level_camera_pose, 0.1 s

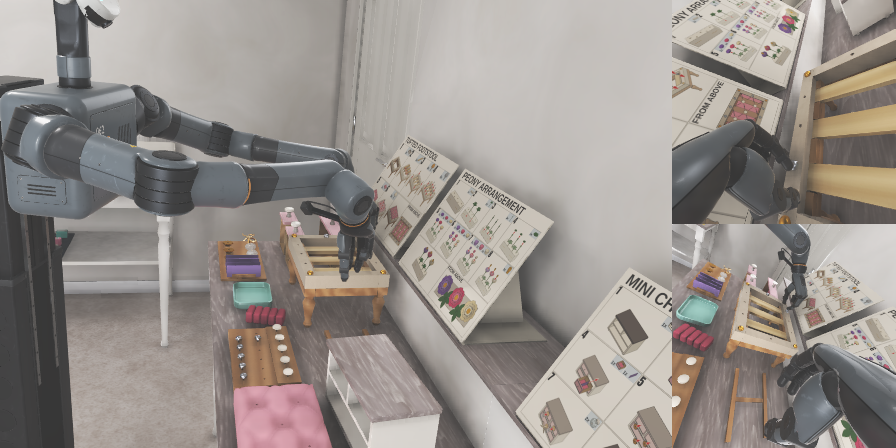R 69 505 1215, 0 100 0, 30 0 95, 42, tips 17 17 124, 26 76 124, 6 76 125, -13 40 66. L 118 584 1675, 4 99 12, -79 -4 61, 11, tips 16 -26 124, 25 -64 124, 6 -43 74, -13 -40 66. Base. Camera 759, 3 32 95, 100 -8 0
R517626554500600500530500595042t500500500i500500500m500500500r500500500 L529646669504599512421496561011t500500500i500500500m500500500r500500500 B500500500

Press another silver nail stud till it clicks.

Rm500499500r500501499 L529649669503599513421495561012t500499500i500497501
